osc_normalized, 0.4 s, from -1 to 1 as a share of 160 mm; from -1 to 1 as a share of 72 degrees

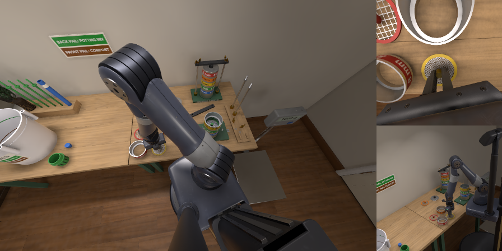R 311 197 821, 0 0 -100, -1 -100 0, 15. Base. Head -23 61. Camera 2 129 1555, 45 -19 -87, -38 -92 0

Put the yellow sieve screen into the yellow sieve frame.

[-0.002, -0.055, 0.111, 0.000, 0.000, 0.000, 0.86, 0.000, 0.000, 0.000, 0.000, 0.000]
